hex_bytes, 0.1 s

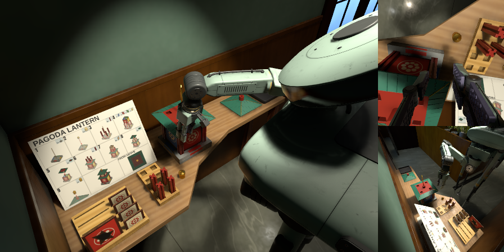R -37 671 733, -16 97 17, -69 1 -73, 39. Base. Camera 889, -2 66 75, 100 4 0

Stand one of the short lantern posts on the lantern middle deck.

82791A87E81687A853AD7800800800
